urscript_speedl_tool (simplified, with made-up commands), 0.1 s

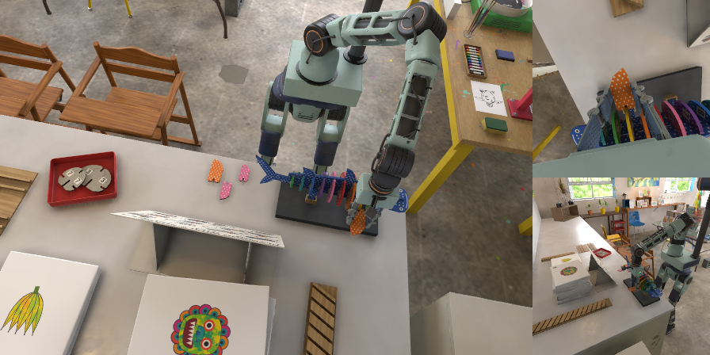R 354 967 503, -1 100 -3, -99 0 17, 41. Base. Camera 1100, 7 83 55, 100 -9 0

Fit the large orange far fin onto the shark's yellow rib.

speedl(in_tool([-0.025, -0.001, 0.005, 0.00, 0.00, 0.00]), a=5)
rq_move(200)
set_base([0.000, 0.000, 0.00])
